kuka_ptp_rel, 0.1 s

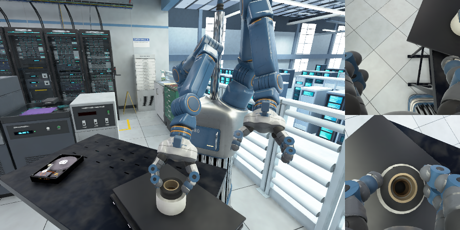R joints -49 80 -51 76 76 14 42, 670 75 100, 65 11 -75, 27 -96 9, 51, tips 0 -38 116, 15 31 116, -15 40 118. L joints -30 36 -53 129 145 29 -62, 514 267 166, 71 2 -71, 2 -100 0, 104, tips 0 64 116, 15 -63 117, -15 -62 117. Torso joints 457. Camera 998 250 404, -84 -44 -31, -46 89 -1

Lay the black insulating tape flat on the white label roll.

R: PTP_REL {A1 0.05, A2 -0.05, A3 0.06, A4 0.02, A5 0.03, A6 -0.03, A7 -0.10}
R: GRIP(52.4)
R: SET_index({index_x 0.0, index_y 2.3, index_z 0.1})
L: PTP_REL {A1 -0.07, A2 0.02, A3 -0.02, A4 0.00, A5 0.06, A6 -0.02, A7 -0.01}
L: GRIP(103.6)
